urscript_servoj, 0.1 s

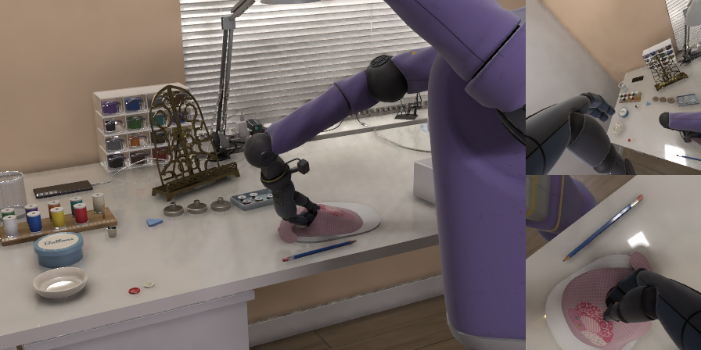R joints 82 12 -112 45 85 -90 -22, 519 -274 42, -47 -79 -39, 20 34 -92, 0, tips 17 36 107, 26 43 108, 7 43 108. L joints 135 -2 -79 70 -93 100 -108, 473 -64 550, 0 0 -100, -100 0 0, 83, tips 17 11 104, 26 -92 107, 7 -92 107. Torso joints 320. Camera 91 1081 601, 35 -88 -32, -93 -36 -4
servoj([1.4388, 0.2157, -1.9561, 0.7925, 1.4858, -1.5682, -0.3892]) # right
rq_move(255) # right
set_thumb([0.017, 0.036, 0.107]) # right
set_index([0.026, 0.043, 0.108]) # right
set_middle([0.007, 0.043, 0.108]) # right
servoj([2.3543, -0.0384, -1.3844, 1.2147, -1.6215, 1.7487, -1.8908]) # left
rq_move(0) # left
set_thumb([0.017, 0.011, 0.104]) # left
set_index([0.026, -0.092, 0.107]) # left
set_middle([0.007, -0.092, 0.107]) # left
set_torso([0.320])

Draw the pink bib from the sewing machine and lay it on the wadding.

servoj([1.4414, 0.2318, -1.9570, 0.8193, 1.4832, -1.5662, -0.3780]) # right
rq_move(254) # right
set_thumb([0.022, 0.071, 0.088]) # right
set_index([0.026, 0.020, 0.092]) # right
set_middle([0.007, 0.028, 0.100]) # right
